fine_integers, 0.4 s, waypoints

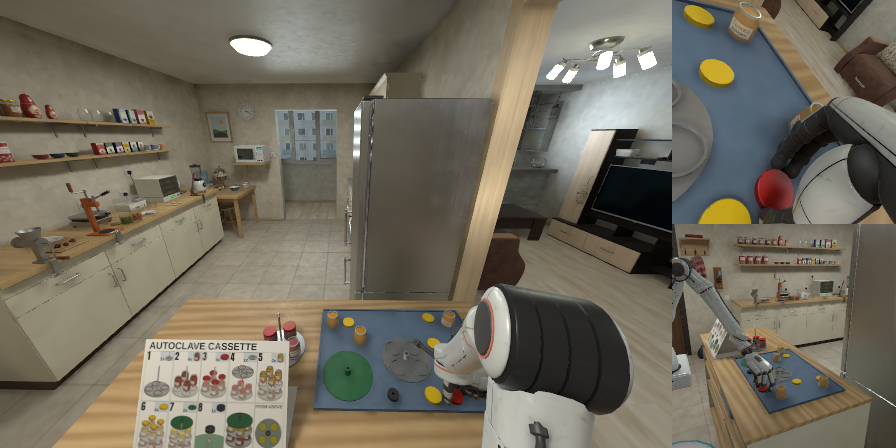R 520 -242 27, 0 0 -100, 52 -85 0, 48, tips 21 29 177, 34 98 179, 9 99 178, -14 57 94, -30 55 84. Base. Camera 34 156 819, 93 0 -37, 0 -100 0
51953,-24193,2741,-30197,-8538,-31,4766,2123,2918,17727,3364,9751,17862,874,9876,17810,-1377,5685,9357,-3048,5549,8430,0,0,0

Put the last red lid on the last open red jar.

52358,-22369,6619,-30150,-8739,18,3043,2219,3894,17527,3334,9439,17748,888,9567,17712,-1377,5735,8957,-2948,5649,8080,8,-6,1
